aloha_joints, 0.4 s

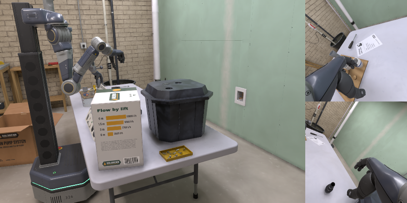R joints 43 13 -26 127 55 -91 -32, 420 -140 935, 30 29 -91, 66 63 42, 67, tips 15 6 125, 24 88 125, 7 87 125, -10 40 66, -21 39 59. L joints 84 24 -29 71 10 -55 3, 326 651 675, 0 0 -100, -53 -85 0, 74, tips 15 -3 124, 23 -91 125, 7 -92 125, -10 -40 66, -22 -39 60. Torso joints 512. Base. Camera 201 -1637 1107, 27 92 -28, 96 -29 -4
[1.458, 0.416, -0.508, 1.246, 0.170, -0.968, 0.044, 0.77, 0.015, -0.003, 0.124, 0.023, -0.091, 0.125, 0.007, -0.092, 0.125, -0.010, -0.040, 0.066, -0.022, -0.039, 0.060, 0.757, 0.232, -0.461, 2.220, 0.958, -1.586, -0.565, 0.70, 0.015, 0.006, 0.125, 0.024, 0.088, 0.125, 0.007, 0.087, 0.125, -0.010, 0.040, 0.066, -0.021, 0.039, 0.059, 0.512, 0.000, 0.000, 0.000]

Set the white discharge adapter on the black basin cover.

[1.459, 0.413, -0.508, 1.253, 0.168, -0.971, 0.044, 0.77, 0.015, -0.003, 0.124, 0.023, -0.092, 0.125, 0.007, -0.092, 0.125, -0.010, -0.040, 0.066, -0.021, -0.039, 0.059, 0.761, 0.231, -0.458, 2.219, 0.963, -1.588, -0.569, 0.70, 0.016, 0.005, 0.124, 0.024, 0.087, 0.126, 0.006, 0.087, 0.124, -0.010, 0.040, 0.066, -0.021, 0.039, 0.059, 0.512, 0.024, 0.109, 0.041]
